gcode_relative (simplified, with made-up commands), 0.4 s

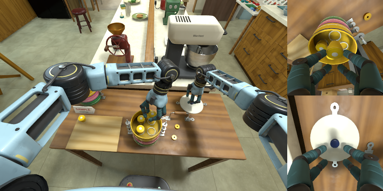R 595 -263 62, 0 0 -100, -100 -2 0, 36, tips 18 -26 131, 19 26 131, -19 26 131, -19 -26 131. L 392 -11 190, -31 21 -93, -56 -83 0, 32, tips 19 24 131, 19 -25 131, -19 -15 129, -19 13 129. Base. Head 4 53. Camera 129 4 684, 60 4 -80, 6 -100 0

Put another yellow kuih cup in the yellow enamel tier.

T1 G91 G1 X0.0 Y0.0 Z0.0 A0.0 B0.0 C0.0 S35.6
T2 G91 G1 X-0.7 Y-0.8 Z-21.1 A0.0 B0.0 C0.0 S17.4
